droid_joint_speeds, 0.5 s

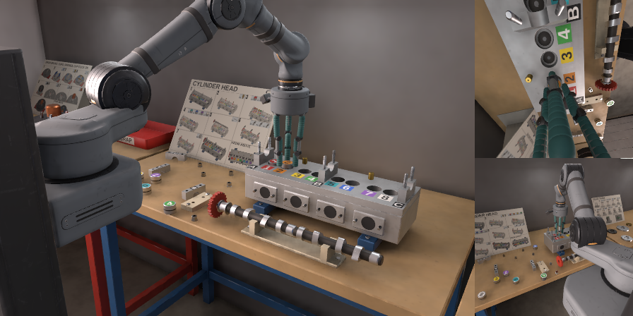R joints -18 37 50 74 -18 65 23, 641 -98 956, 0 0 -100, -86 -51 0, 34. Torso joints 821. Base. Camera -319 -641 1359, 75 56 -34, 60 -80 0

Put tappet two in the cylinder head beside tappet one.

[0.00, 0.00, 0.03, 0.00, 0.01, -0.02, 0.01, 0.82, 0.000, 0.000, 0.000, 0.000]
